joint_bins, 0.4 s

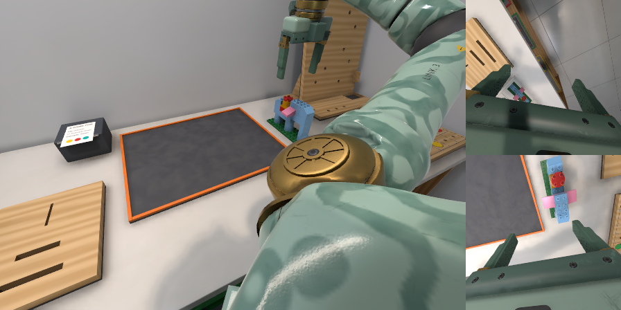R joints 85 132 -48 89 -127 141 -40, 202 -662 230, 1 -2 -100, -74 -67 0, 98. L joints 151 29 -100 98 163 -116 106, 511 110 236, 1 0 -100, 0 100 0, 110. Torso joints 112. Base. Head -73 39. Camera 207 -82 389, 23 -74 -64, -96 -29 0

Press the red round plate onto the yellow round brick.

done
